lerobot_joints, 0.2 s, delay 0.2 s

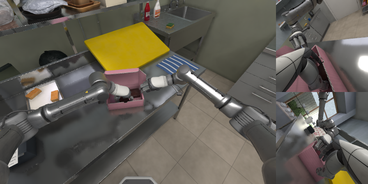R joints 40 38 -38 90 114 -56 -88, 632 -44 918, 23 58 -78, -32 81 50, 30, tips 15 28 134, 26 74 135, 7 73 136, -10 44 71. L joints 38 42 -51 114 57 -60 -21, 580 83 881, 20 3 -98, -14 99 0, 39, tips 12 -13 134, 16 -88 135, 7 -47 74, -11 -44 66. Torso joints 782. Base. Head 0 49. Camera 133 0 1478, 66 0 -75, 0 -100 0
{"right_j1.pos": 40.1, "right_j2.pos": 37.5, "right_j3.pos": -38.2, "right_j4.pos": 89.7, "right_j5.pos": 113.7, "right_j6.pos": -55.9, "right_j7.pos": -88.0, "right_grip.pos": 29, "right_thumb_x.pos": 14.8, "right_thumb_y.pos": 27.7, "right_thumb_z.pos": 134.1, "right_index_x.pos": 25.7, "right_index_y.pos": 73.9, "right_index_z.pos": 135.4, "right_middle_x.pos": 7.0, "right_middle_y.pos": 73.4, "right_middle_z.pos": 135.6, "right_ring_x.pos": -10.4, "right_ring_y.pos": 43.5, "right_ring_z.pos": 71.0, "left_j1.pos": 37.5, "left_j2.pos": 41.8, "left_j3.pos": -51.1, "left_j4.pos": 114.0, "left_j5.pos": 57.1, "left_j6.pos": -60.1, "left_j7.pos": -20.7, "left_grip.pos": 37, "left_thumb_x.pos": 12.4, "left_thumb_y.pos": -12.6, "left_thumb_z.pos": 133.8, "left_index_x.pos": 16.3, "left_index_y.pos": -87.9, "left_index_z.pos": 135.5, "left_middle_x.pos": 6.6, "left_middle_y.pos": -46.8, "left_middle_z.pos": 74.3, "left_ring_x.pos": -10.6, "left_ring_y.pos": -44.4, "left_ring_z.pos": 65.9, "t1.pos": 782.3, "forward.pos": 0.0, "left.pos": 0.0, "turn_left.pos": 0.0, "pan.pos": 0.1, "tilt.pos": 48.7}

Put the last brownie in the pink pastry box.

{"right_j1.pos": 40.1, "right_j2.pos": 37.5, "right_j3.pos": -38.6, "right_j4.pos": 89.6, "right_j5.pos": 113.2, "right_j6.pos": -55.7, "right_j7.pos": -87.9, "right_grip.pos": 27, "right_thumb_x.pos": 14.4, "right_thumb_y.pos": 28.1, "right_thumb_z.pos": 134.2, "right_index_x.pos": 25.9, "right_index_y.pos": 70.8, "right_index_z.pos": 135.0, "right_middle_x.pos": 6.9, "right_middle_y.pos": 73.2, "right_middle_z.pos": 135.6, "right_ring_x.pos": -10.4, "right_ring_y.pos": 43.5, "right_ring_z.pos": 71.1, "left_j1.pos": 35.9, "left_j2.pos": 43.3, "left_j3.pos": -50.5, "left_j4.pos": 114.7, "left_j5.pos": 56.3, "left_j6.pos": -58.8, "left_j7.pos": -21.2, "left_grip.pos": 23, "left_thumb_x.pos": 11.1, "left_thumb_y.pos": -16.0, "left_thumb_z.pos": 134.0, "left_index_x.pos": 17.3, "left_index_y.pos": -83.6, "left_index_z.pos": 135.5, "left_middle_x.pos": 6.6, "left_middle_y.pos": -46.8, "left_middle_z.pos": 74.2, "left_ring_x.pos": -10.6, "left_ring_y.pos": -44.5, "left_ring_z.pos": 66.2, "t1.pos": 782.1, "forward.pos": 0.0, "left.pos": 0.0, "turn_left.pos": 0.0, "pan.pos": 0.2, "tilt.pos": 48.7}
